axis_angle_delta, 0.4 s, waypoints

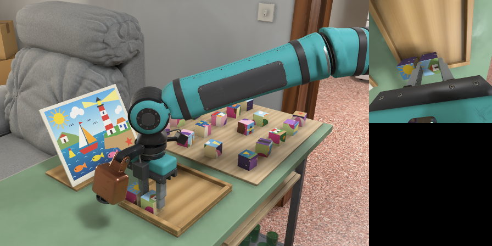R 627 474 40, 0 0 -100, -100 -1 0, 39. Camera 114 1014 577, 56 -72 -42, -79 -62 1

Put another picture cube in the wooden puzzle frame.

position: 0.0 0.0 0.5; rotation: 0.99 0.14 0.00 0.4; gripper: 5.4
